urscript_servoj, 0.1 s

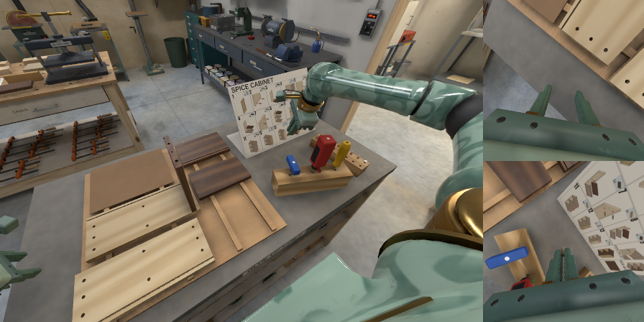R joints 83 77 -81 100 103 -84 -19, 493 -457 1048, 33 -1 -94, 87 -39 31, 6. L joints 54 63 -63 111 79 -83 4, 487 328 953, 37 -2 -93, -85 -41 -33, 45. Torso joints 389. Base. Head -30 45. Camera 119 -41 1429, 61 -35 -71, -50 -87 0
servoj([1.4470, 1.3438, -1.4053, 1.7421, 1.8018, -1.4679, -0.3292]) # right
rq_move(241) # right
servoj([0.9378, 1.1076, -1.0927, 1.9288, 1.3848, -1.4498, 0.0749]) # left
rq_move(151) # left
set_torso([0.389])
set_base([0.000, 0.000, 0.0000])
set_head([-0.5247, 0.7857])

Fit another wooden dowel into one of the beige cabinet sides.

servoj([1.4784, 1.3545, -1.4701, 1.8593, 1.7197, -1.4097, -0.1767]) # right
rq_move(255) # right
servoj([0.9391, 1.1076, -1.0923, 1.9298, 1.3861, -1.4517, 0.0759]) # left
set_base([0.000, 0.000, -0.0003])
set_head([-0.5219, 0.7853])
